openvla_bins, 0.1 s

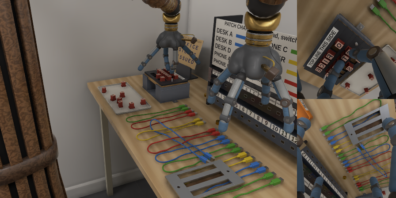R 260 32 727, 0 91 42, -69 -31 66, 195, tips 0 -110 179, 109 0 179, 0 109 179, -109 0 179. L 101 -143 1291, 1 91 42, 31 40 -87, 22, tips 0 21 179, 146 0 158, 0 -20 179, -146 0 158. Camera 550, 0 -91 -42

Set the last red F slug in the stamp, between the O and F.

128 128 128 128 128 128 255 128 128 128 128 128 128 128 128 128 128 128 128 105 131 124 128 148 136 28 128 128 128 128 128 128 128 128 128 128 128 128
